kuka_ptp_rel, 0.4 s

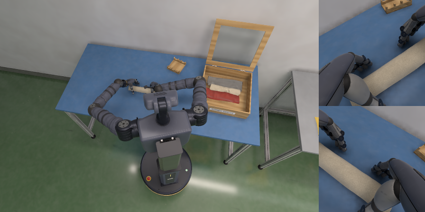R joints 72 23 -102 100 28 -66 113, 545 7 869, 6 30 -95, 98 -20 0, 92, tips 15 -7 125, 21 100 126, 4 100 125, -12 101 121, -27 98 105. L joints 66 42 -84 79 92 -38 1, 601 138 871, -17 -26 -95, -83 55 0, 92, tips 15 7 125, 21 -100 125, 4 -100 125, -13 -100 121, -28 -100 104. Torso joints 735. Base. Camera -395 74 2341, 46 -6 -88, -20 -98 -4

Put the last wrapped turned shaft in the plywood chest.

R: PTP_REL {A1 -0.02, A2 -0.14, A3 0.05, A4 -0.28, A5 0.05, A6 0.11, A7 -0.11}
R: GRIP(83.1)
R: SET_thumb({thumb_x 0.0, thumb_y 7.9, thumb_z 0.0})
R: SET_index({index_x 0.1, index_y -8.0, index_z 0.0})
R: SET_middle({middle_x 0.0, middle_y -7.7, middle_z 0.1})
R: SET_ring({ring_x 0.1, ring_y -8.7, ring_z 0.3})
R: SET_little({little_x -1.0, little_y -19.1, little_z 4.1})
L: GRIP(83.6)
L: SET_thumb({thumb_x 0.0, thumb_y -7.1, thumb_z -0.2})
L: SET_index({index_x 0.0, index_y 8.0, index_z 0.0})
L: SET_middle({middle_x 0.0, middle_y 8.2, middle_z 0.0})
L: SET_ring({ring_x 0.0, ring_y 8.7, ring_z 0.2})
L: SET_little({little_x -0.1, little_y 1.0, little_z 1.0})
